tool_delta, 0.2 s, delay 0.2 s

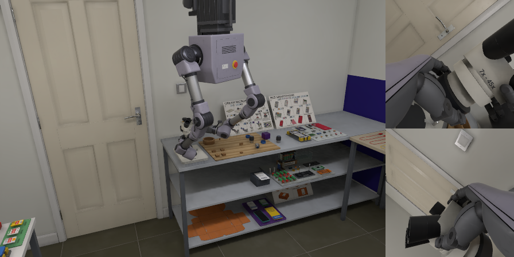R -23 621 1861, -93 -11 -35, -33 -19 93, 73, tips 15 4 124, 25 94 125, 5 90 125, -12 43 56, -28 41 51. L -55 711 1841, 47 0 88, 88 0 -47, 86, tips 15 2 124, 25 -99 125, 5 -99 125, -15 -94 122, -38 -93 108. Base. Camera 1639, -2 33 94, 100 5 0

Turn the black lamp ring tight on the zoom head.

R500500500500500500485t503547490i498474499m500477496r500500500l500500500 L501497494484500500503t500501500i500498500m500497500r500498500l500498499 B500500500
